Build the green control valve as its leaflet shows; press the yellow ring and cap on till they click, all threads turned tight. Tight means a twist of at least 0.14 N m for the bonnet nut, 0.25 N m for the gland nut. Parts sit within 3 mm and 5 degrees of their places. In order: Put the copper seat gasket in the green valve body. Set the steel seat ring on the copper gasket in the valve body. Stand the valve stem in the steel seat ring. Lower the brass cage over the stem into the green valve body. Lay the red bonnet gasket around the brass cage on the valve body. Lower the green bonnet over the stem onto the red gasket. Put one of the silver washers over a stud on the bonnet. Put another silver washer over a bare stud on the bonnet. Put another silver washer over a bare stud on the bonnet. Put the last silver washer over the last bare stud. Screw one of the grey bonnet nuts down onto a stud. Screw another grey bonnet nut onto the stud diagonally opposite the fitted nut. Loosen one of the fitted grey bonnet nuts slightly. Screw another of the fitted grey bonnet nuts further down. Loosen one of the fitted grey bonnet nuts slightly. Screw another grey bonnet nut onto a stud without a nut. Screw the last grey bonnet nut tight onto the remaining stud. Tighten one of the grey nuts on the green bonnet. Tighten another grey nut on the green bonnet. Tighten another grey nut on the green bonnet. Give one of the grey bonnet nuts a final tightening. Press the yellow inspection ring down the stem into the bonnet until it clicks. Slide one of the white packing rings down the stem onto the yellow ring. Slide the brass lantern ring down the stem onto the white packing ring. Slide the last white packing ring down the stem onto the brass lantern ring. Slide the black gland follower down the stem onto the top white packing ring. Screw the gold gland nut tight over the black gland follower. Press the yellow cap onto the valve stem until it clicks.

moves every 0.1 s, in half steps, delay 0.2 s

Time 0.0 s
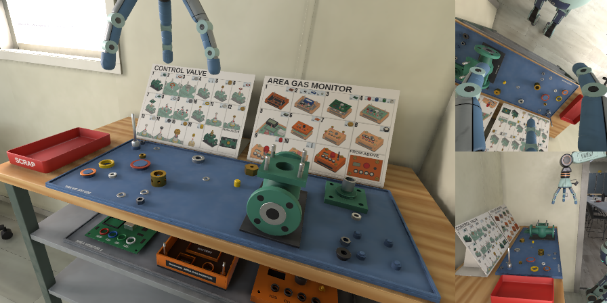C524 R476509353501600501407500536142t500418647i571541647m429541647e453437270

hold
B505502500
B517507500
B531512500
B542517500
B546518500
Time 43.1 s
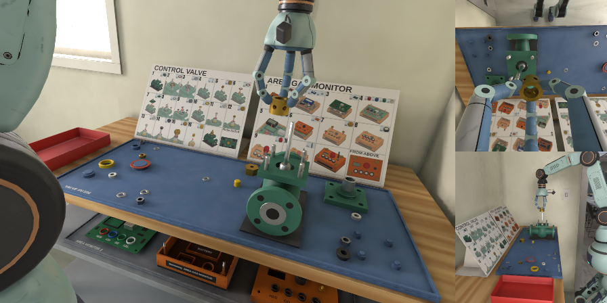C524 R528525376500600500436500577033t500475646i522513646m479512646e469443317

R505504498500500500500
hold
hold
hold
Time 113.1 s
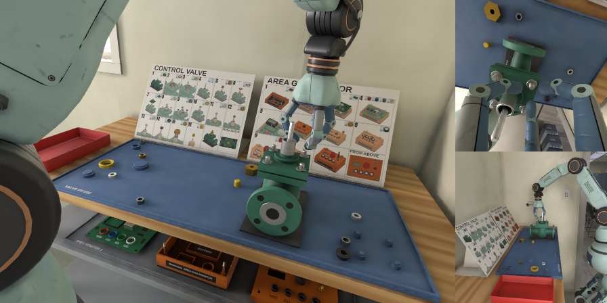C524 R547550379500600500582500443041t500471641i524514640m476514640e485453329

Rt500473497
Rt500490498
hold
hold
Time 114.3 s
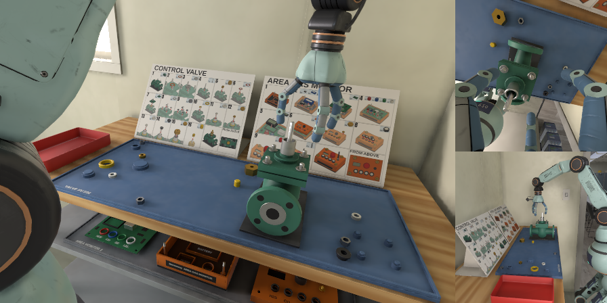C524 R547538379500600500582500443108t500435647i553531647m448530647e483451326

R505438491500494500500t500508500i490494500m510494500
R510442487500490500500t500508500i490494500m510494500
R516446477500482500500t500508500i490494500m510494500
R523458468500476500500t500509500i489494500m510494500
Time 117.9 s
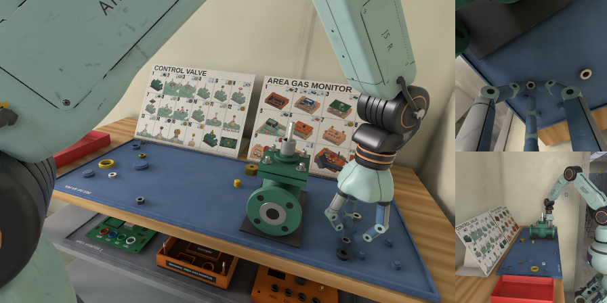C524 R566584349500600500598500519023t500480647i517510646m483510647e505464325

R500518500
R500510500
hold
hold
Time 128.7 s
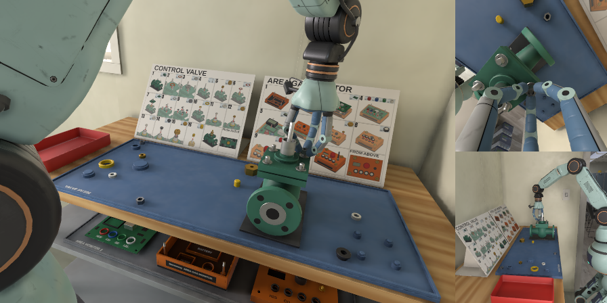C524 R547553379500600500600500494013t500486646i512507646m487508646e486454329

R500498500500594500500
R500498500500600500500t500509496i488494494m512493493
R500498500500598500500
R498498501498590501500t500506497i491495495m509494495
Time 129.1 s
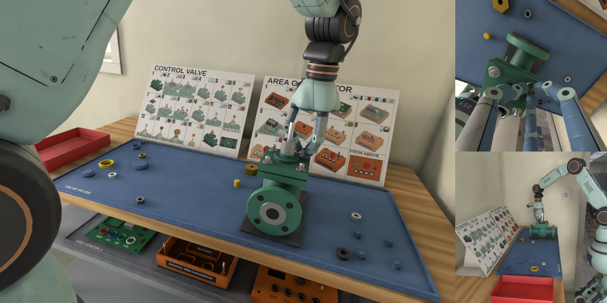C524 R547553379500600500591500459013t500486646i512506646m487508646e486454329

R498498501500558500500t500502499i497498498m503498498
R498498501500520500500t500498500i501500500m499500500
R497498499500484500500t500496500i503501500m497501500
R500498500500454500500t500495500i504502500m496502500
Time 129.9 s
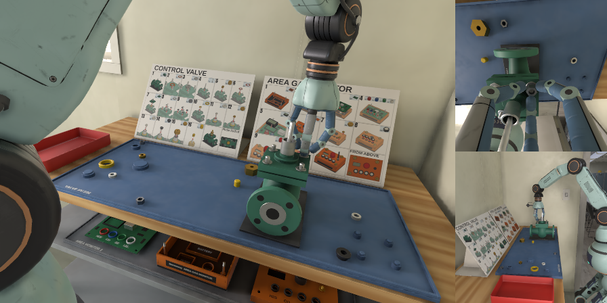C524 R547552379500600500568500427023t500481646i517509646m482510646e486454329

R500500500500426500500t500503500i498499500m501500500
R500500500500464500500t500504498i494497497m506497497
R500500500500518500500t500508496i490494494m510494494
R500500500500566500500t500508496i489494494m511493494
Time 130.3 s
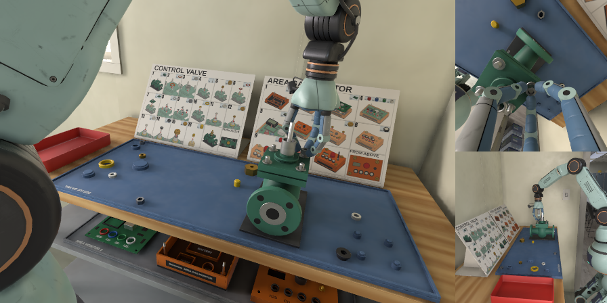C524 R547552379500600500599500487017t500484647i514508647m485509647e486454329

R500500500500594500500
R500498500500600500500t500508496i489494494m511493494
R500498500500598500500i488494493m512493494
R499500498500588500500t500506497i491495495m509495495
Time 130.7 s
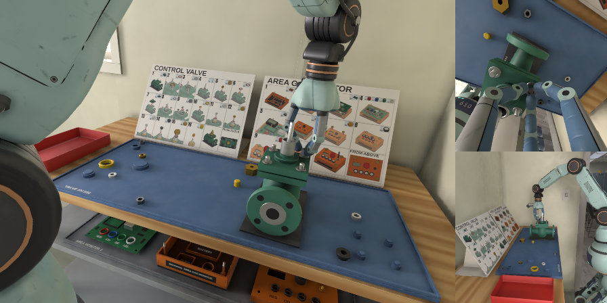C524 R547552379500600500587500450013t500486646i512507646m486508646e486454329

R497498499500556500500t500502499i497498499m503498499
R498498501t500499500i501501500m499501500
R498500501500486500500t500497500i502502500m497501500
R500500500500454500500t500495500i503503500m495502500
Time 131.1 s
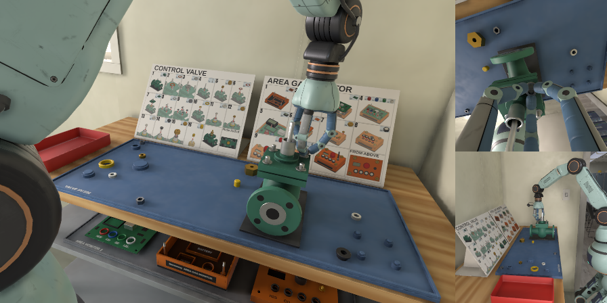C524 R547552379500600500542500409013t500486646i513507646m487508646e486454329

R500500500500426500500t500493500i506504499m494503500
R500500500500404500500t500503501i497498500m503498501
R500500500500396500500t500503501i497498501m504497501
R500500500500400500500t500504501i497498501m505497501
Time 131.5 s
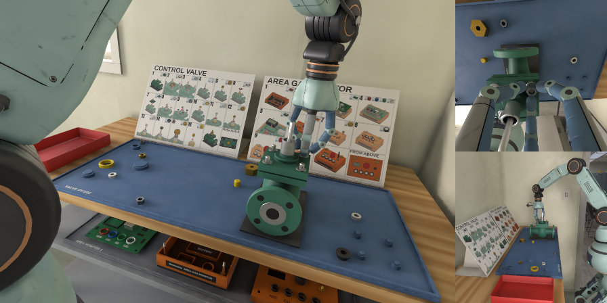C524 R547552379500600500567500426023t500480646i516510646m482511646e486454329

R500500500500426500500t500505500i496497500m503498500
R500500500501466502500t500504498i495497497m506497497
R500500500501520502500t500507496i491495495m511494494
R500500500500566500500
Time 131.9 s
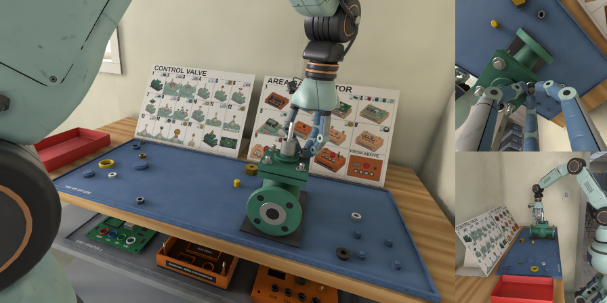C524 R547552379501600500599499487016t500484647i514508647m485508648e486454329

R500500500499592498500
R500498500500600500500t500507497i491495495m510494494
R500498500500600500500t500508496i489495494m512493493
R500498500500588500500t500506497i491496495m509494495
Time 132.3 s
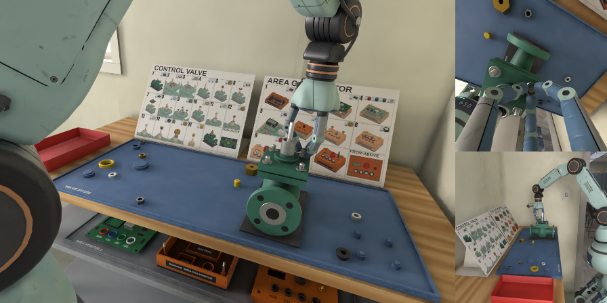C524 R547553379500600500587500451013t500486646i513507646m486508647e486454329

R498498501500558500500t500502499i497499499m503498499
Rt500499500i501501500m499501500
R500498500500484500500t500497500i503502500m497502500
R500500500500454500500t500495500i504502500m495502500
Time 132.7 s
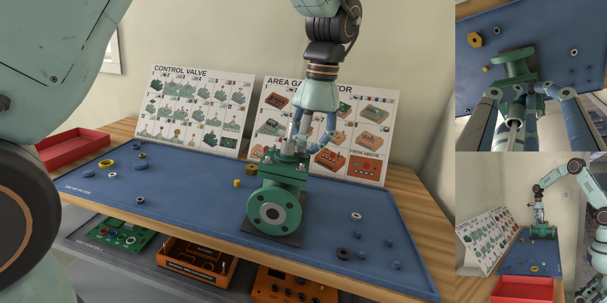C524 R547553379500600500542500409014t500486646i513507646m486508647e486454329

R500500500500426500500t500493500i506503500m494503500
R500500500500404500500t500503501i496498500m504497500
R500500500500394500500t500503501i496498500m505497500
R500500500500400500500t500504500
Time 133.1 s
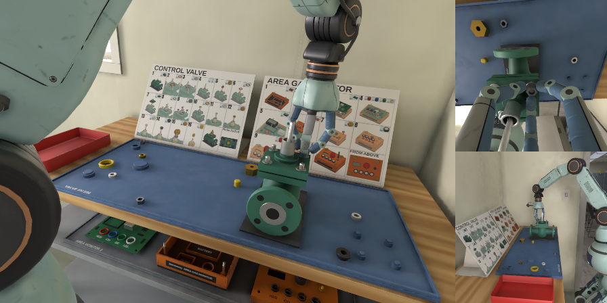C524 R547552379500600500567500426024t500481646i517509646m482510647e486454329

R500500500500428500500t500505500i496498500m501500500
R500500500500458500500t500504498i495497498m507497497
R500500500500480500500t500508496i490495495m512494494
Rt500508495i489494493m513492492
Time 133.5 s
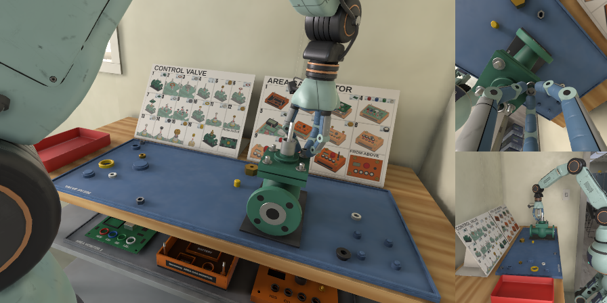C524 R547552379500600500599500486016t500484647i514508647m485508647e486454329

R500500500m512493493
Rt500508496
R500498500500508500500
R500498500500538500500m512493493
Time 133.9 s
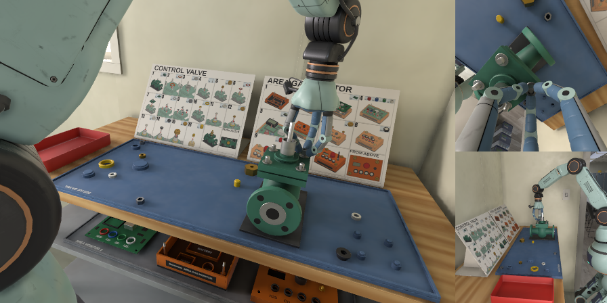C524 R547553379500600500600500495012t500486646i512507646m487507646e486454329

R500500500500570500500t500509496i489494494
R500500500500590500500m513493493
R500498500500602500500
R500498500500598500500
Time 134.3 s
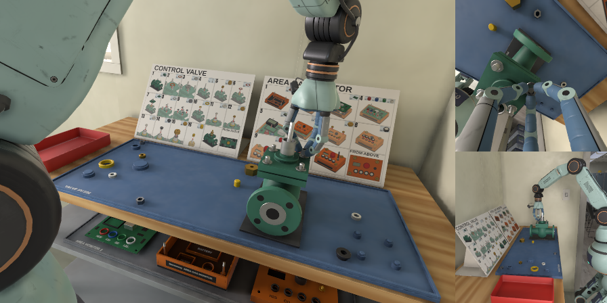C524 R547553379500600500595500468012t500486646i512507646m487507646e486454329

R498498501500590500500t500507497i491495495m510494495
R498498501500558500500t500502499i497498499m503498499
Rt500499500i501500500m499500500
R500500500500484500500t500497500i502501500m497501500
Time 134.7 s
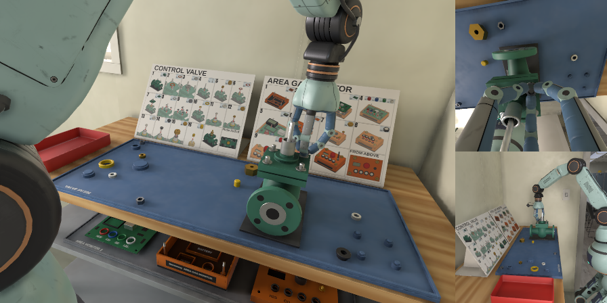C524 R547553379500600500556500417012t500486646i512507646m487508646e486454329

R500500500500454500500t500495500i504502500m496502500
R500500500500426500500t500493500i506504499m494503499
R500500500500404500500t500504501i496499501m504498500
R500500500500396500500t500504500i497499500m504498500
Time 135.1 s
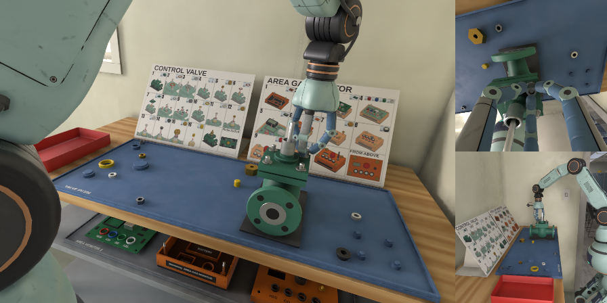C524 R547552379500600500555500416019t500483646i515508646m484509647e486454329

R500500500500400500500t500505500i496498500m504498500
R500500500500426500500
R500500500500466500500t500505498i494496497m507496497
R500500500500520500500t500509496i489493494m512493494
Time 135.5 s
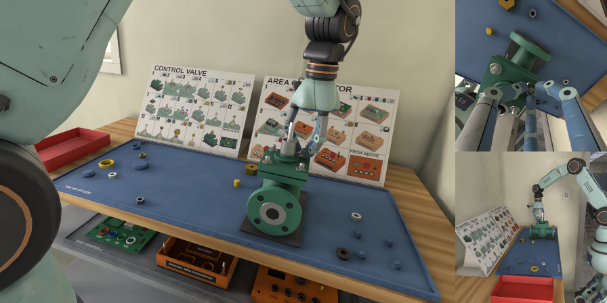C524 R547552379500600500597500476017t500484647i514508647m485509647e486454329

R500500500500566500500t500511495i487492493m514492492
R500500500500590500500t500507497i492496496m509495495
R500500500500600500500t500507496i491495495m509494494
R500500500500598500500t500508496i490494494m511493494
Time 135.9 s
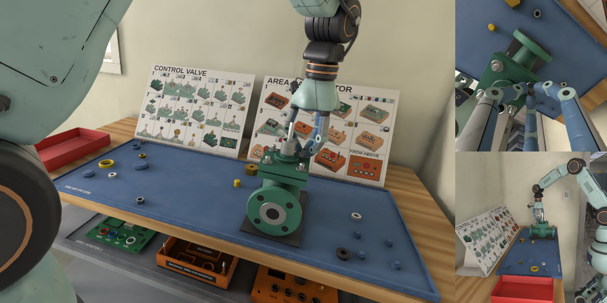C524 R547553379500600500595500467013t500486646i512507646m487508646e486454329

R500500500500588500500t500507497i491495496m509494496
R498498501500558500500t500502499i497498499m503498499
R498500501500522500500t500499500i501501500m499501500
R500500500500484500500t500497500i503502500m497501500
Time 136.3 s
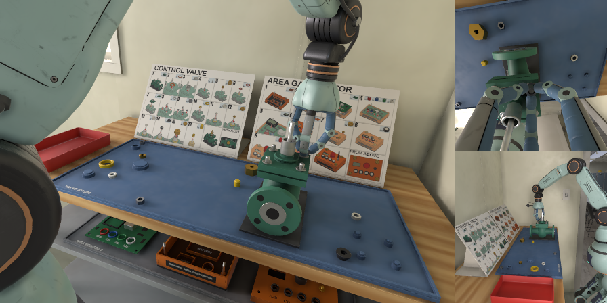C524 R547553379500600500549500413013t500486646i512507646m487508646e486454329

R500500500500454500500t500495500i504502500m495502500
R500500500500426500500t500492500i506504500m494503500
R500500500500406500500t500504500i497498500m504498500
R500500500500396500500t500504500i496498500m504498500
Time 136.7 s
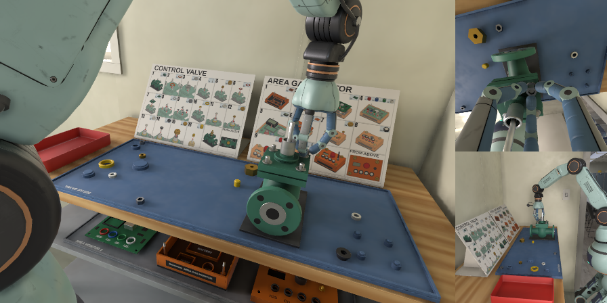C524 R547553379500600500555500417019t500483646i515509646m484509646e486454329

R500500500502400499500i496498500m504497500
R500500500502428499500t500502500i496498500m500499500
R500500500500466500500t500502499i497498499m504498498
R500500500498518501500t500506497i493495496m510495495
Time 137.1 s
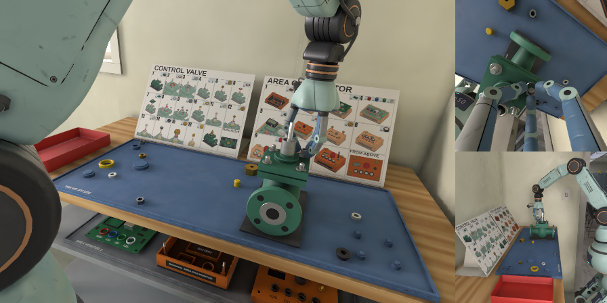C524 R547553379500600500597500476018t500484646i514508647m484509647e486454329

R500500500498566501500t500509495i490494493m513493493
R500500500500590500500t500506497i492496495m509494495
R500500500500600500500t500506497i492496495
R500498500500600500500t500507497i490495495m510494495
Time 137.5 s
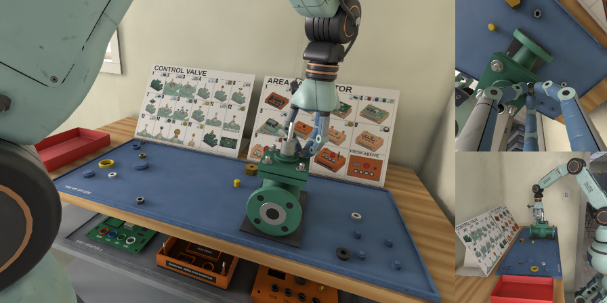C524 R547553379500600500595500468013t500486646i512507646m486508646e486454329

R500498500500588500500t500506498i492496496m508495496
R498498501500556500500t500502499i497498499m503498499
Rt500499500i501500500m499500500
R500500500500484500500t500496500i503501500m497501500
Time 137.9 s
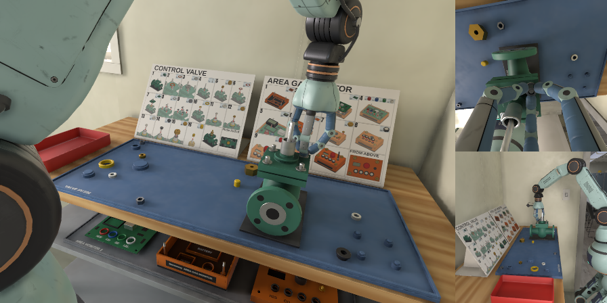C524 R547553379500600500549500413013t500486646i512507646m487508646e486454329

R500500500500454500500t500495500i504502500m495502500
R500500500500426500500t500494500i505503500m495503500
R500500500500404500500t500503501i497499501m503498501
R500500500502396499500t500503501i497498500m504498500
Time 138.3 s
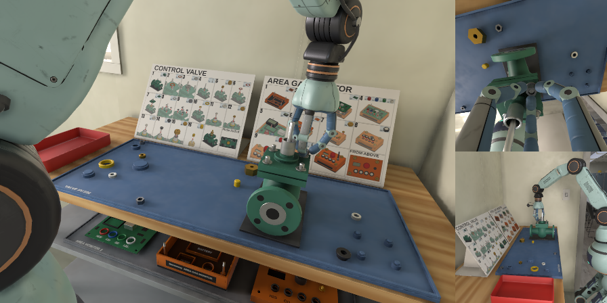C524 R547553379500600500555500417020t500482646i515508646m484509646e486454329

R500500500502402499500t500504501i496498500
R500500500500428500500t500505500i495497500m501499500
R500500500500458500500t500504498i495497498m506497497
R500500500500482500500t500507496i491495494m511494494
